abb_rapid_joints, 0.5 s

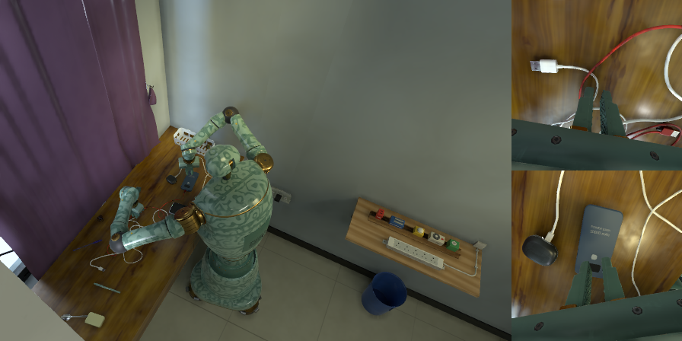R joints 121 15 -123 108 -98 69 101, 445 -57 352, 1 -1 -100, -58 -81 0, 16. L joints 68 61 -73 109 102 -99 5, 459 313 276, -1 -1 -100, -95 -30 1, 11. Torso joints 248. Base. Camera -570 743 2120, 35 -50 -80, -71 -69 12
T_ROB_R: MoveAbsJ [120.9,14.9,-123.5,107.6,-98.2,69.1,100.7], vmax, fine, tool0;
T_ROB_R: g_MoveTo 15.7;
T_ROB_L: MoveAbsJ [68.2,61.1,-73.4,108.6,101.7,-99.3,4.5], vmax, fine, tool0;
T_ROB_L: g_MoveTo 11.0;
Set_torso [248.2];
Set_base [0.0,0.0,0.0];

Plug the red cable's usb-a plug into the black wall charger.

T_ROB_L: MoveAbsJ [67.2,60.6,-73.6,107.9,100.5,-98.2,3.9], vmax, fine, tool0;
